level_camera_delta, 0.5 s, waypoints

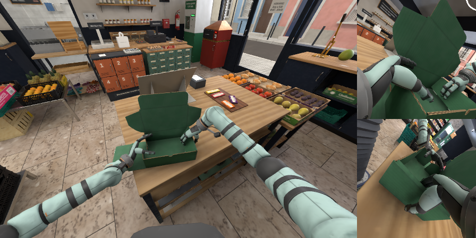R 62 522 387, -5 100 -1, -98 -5 -18, 44, tips 12 11 105, 18 68 105, 3 68 105. L -128 484 352, 95 10 30, 27 21 -94, 81, tips 14 8 102, 18 -89 104, 4 -90 105. Base. Camera 1418, 0 67 74, 100 0 0

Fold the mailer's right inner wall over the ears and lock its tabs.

R501500501500500500499t500500500i500500500m500499499 L501506499500500498500t496502499i500500500m494501500 B500500500
